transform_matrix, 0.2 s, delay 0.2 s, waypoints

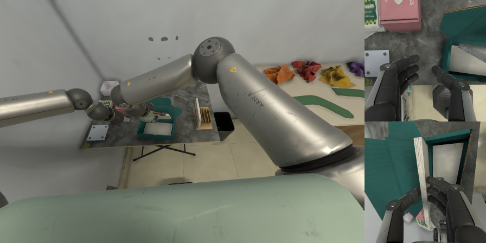R 547 133 194, 49 -8 -87, -86 13 -49, 7, tips 0 -14 145, 23 11 147, 0 11 147, -23 11 147. L 545 316 152, 41 2 -91, -12 -99 -8, 26, tips 0 23 145, 23 -20 146, 0 -21 146, -23 -21 147. Camera 125 -1 752, 54 -4 -84, -8 -100 0
right matrix: -0.152 -0.860 0.488 0.547 -0.988 0.131 -0.078 0.133 0.003 -0.494 -0.870 0.194; gripper: 0.007; thumb: 0.000 -0.014 0.145; index: 0.023 0.011 0.147; middle: 0.000 0.011 0.147; ring: -0.023 0.011 0.147
left matrix: 0.906 -0.117 0.407 0.545 -0.139 -0.990 0.024 0.316 0.400 -0.078 -0.913 0.152; gripper: 0.026; thumb: 0.000 0.023 0.145; index: 0.023 -0.020 0.146; middle: 0.000 -0.021 0.146; ring: -0.023 -0.021 0.147

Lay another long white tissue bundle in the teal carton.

right matrix: -0.143 -0.862 0.486 0.552 -0.990 0.125 -0.070 0.133 -0.001 -0.491 -0.871 0.179; gripper: 0.000; thumb: 0.000 -0.006 0.141; index: 0.023 0.005 0.145; middle: 0.000 0.006 0.145; ring: -0.023 0.006 0.145
left matrix: 0.901 -0.117 0.418 0.545 -0.140 -0.990 0.025 0.315 0.411 -0.081 -0.908 0.152; middle: 0.000 -0.020 0.146
